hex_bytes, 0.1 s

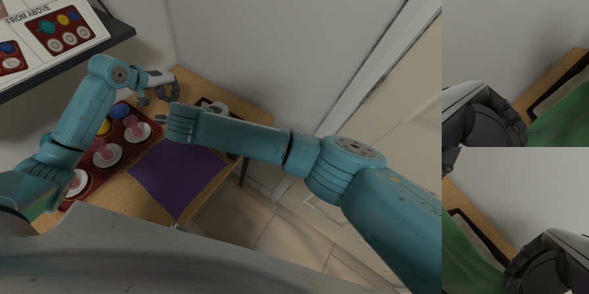R -10 462 351, 7 99 12, 53 -15 84, 0, tips 16 44 122, 21 56 124, 4 55 123. L -163 462 477, 8 99 11, -61 14 -78, 0, tips 15 -42 122, 21 -55 125, 4 -54 124. Base. Head 15 58. Camera 608, 0 85 53, 100 0 0

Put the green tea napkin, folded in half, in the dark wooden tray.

7E681982A800800800FFF80080080080080080080080080081E7EE829800800800FFF800800800800800800800800800800800800800800
